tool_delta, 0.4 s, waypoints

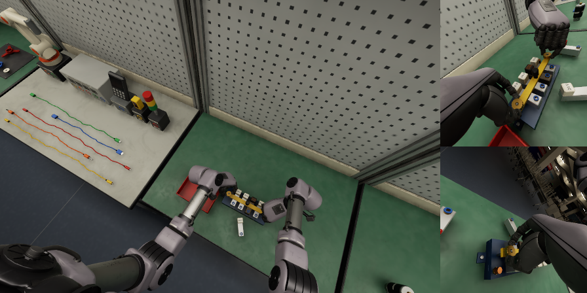R 207 900 113, -16 97 17, -86 -5 -50, 10, tips 14 29 124, 22 62 125, 5 44 63, -12 42 56, -27 39 52. L 40 901 206, 7 96 -28, -90 -6 -44, 9, tips 13 -30 124, 22 -63 125, 5 -44 63, -12 -42 56, -27 -39 52. Base. Camera 1806, 0 90 44, 100 0 0

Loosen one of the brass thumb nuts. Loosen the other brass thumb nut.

R497500500502502509502t500498500i500501500m500500501r500500500l500500500 L500502497498496509501t500502500i500499500m500500501r500501501l500500500 B500500500
